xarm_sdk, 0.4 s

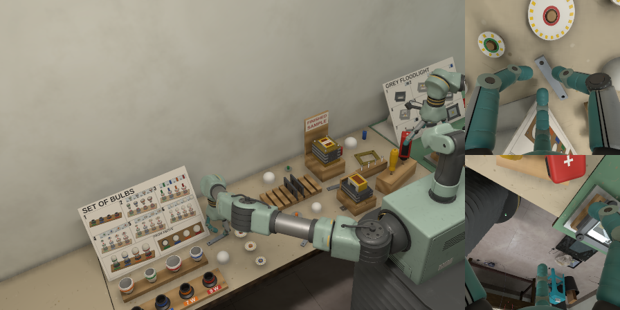R 390 -360 261, 0 0 -100, -1 -100 0, 142, tips 0 -112 126, 62 35 146, -61 35 146. L 592 456 36, 0 0 -100, -99 -12 0, 30, tips 0 23 146, 20 -12 146, -20 -12 146. Base. Camera -520 794 1344, 72 -28 -63, -44 -89 -12
right.set_servo_cartesian([389.8, -359.7, 261.4, -180.0, 0.3, -0.3])
right.set_gripper_position(850)
right.move_thumb(0.0, -112.2, 126.1)
right.move_index(61.7, 35.0, 146.4)
right.move_middle(-61.4, 35.3, 146.4)
left.set_servo_cartesian([591.8, 455.9, 36.4, 179.8, 0.0, -83.4])
left.set_gripper_position(178)
left.move_thumb(0.0, 22.7, 146.2)
left.move_index(19.8, -11.6, 146.2)
left.move_middle(-20.0, -11.6, 146.4)
base.move(0.0, 0.0, 0.0)

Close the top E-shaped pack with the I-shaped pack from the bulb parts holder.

right.set_servo_cartesian([389.6, -359.6, 261.5, -179.9, 0.3, -0.3])
right.move_thumb(0.0, -112.2, 126.8)
right.move_index(62.0, 35.1, 146.2)
right.move_middle(-61.4, 35.4, 146.3)
left.set_servo_cartesian([592.0, 455.9, 20.2, 179.8, -0.1, -83.5])
left.move_thumb(0.0, 22.6, 146.2)
left.move_index(20.1, -11.8, 146.1)
left.move_middle(-19.5, -11.5, 146.6)
base.move(0.0, 0.1, 0.0)
